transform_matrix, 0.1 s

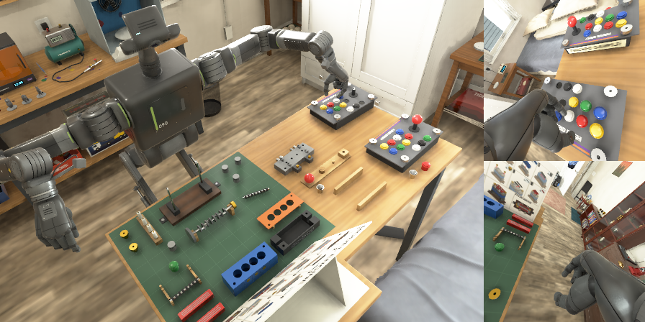R 369 -459 994, 0 0 -100, 95 -30 0, 19, tips 14 23 124, 15 71 126, 6 43 74, -10 41 66, -22 39 60. L 332 598 887, -15 -16 -98, -69 -69 22, 19, tips 15 -23 124, 15 -71 126, 6 -43 74, -10 -40 66, -22 -39 59. Base. Camera 1076 -390 1735, -59 40 -70, 64 77 -10
right matrix: 0.297 0.955 0.004 0.369 0.955 -0.297 0.002 -0.459 0.003 0.003 -1.000 0.994; gripper: 0.019; thumb: 0.014 0.023 0.124; index: 0.015 0.071 0.126; middle: 0.006 0.043 0.074; ring: -0.010 0.041 0.066; little: -0.022 0.039 0.060
left matrix: 0.706 -0.692 -0.151 0.332 -0.708 -0.688 -0.156 0.598 0.004 0.217 -0.976 0.887; gripper: 0.019; thumb: 0.015 -0.023 0.124; index: 0.015 -0.071 0.126; middle: 0.006 -0.043 0.074; ring: -0.010 -0.040 0.066; little: -0.022 -0.039 0.059
base: 0.000 0.000 0.000

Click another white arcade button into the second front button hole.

right thumb: 0.015 0.024 0.124; index: 0.015 0.070 0.126; ring: -0.010 0.040 0.065; little: -0.021 0.040 0.059
left matrix: 0.706 -0.689 -0.164 0.330 -0.708 -0.687 -0.166 0.597 0.002 0.233 -0.972 0.878; thumb: 0.014 -0.023 0.124; middle: 0.006 -0.044 0.073; ring: -0.010 -0.040 0.065; little: -0.021 -0.039 0.059
